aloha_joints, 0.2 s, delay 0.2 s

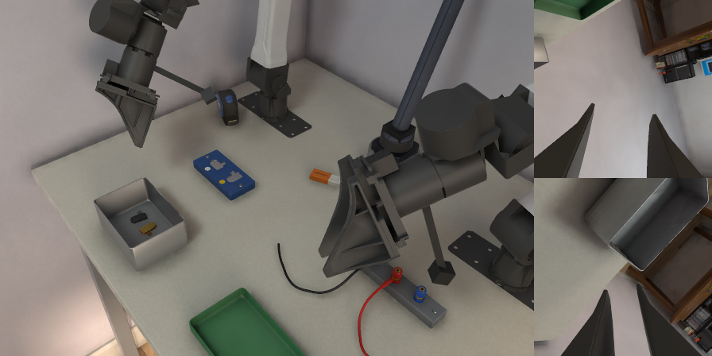R joints -1 -8 120 29 77 34, 412 -244 124, 62 22 -76, 33 80 50, 24. L joints 18 -32 138 8 81 -31, 382 191 186, 81 -43 -40, 58 70 42, 48. Camera 676 431 643, -47 -58 -66, -77 63 0
[0.315, -0.565, 2.406, 0.147, 1.417, -0.544, 0.64, -0.017, -0.142, 2.102, 0.501, 1.343, 0.594, 0.32]

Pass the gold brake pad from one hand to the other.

[0.336, -0.503, 2.315, 0.206, 1.324, -0.684, 0.64, 0.131, 0.183, 1.705, 0.844, 1.550, 1.071, 0.32]
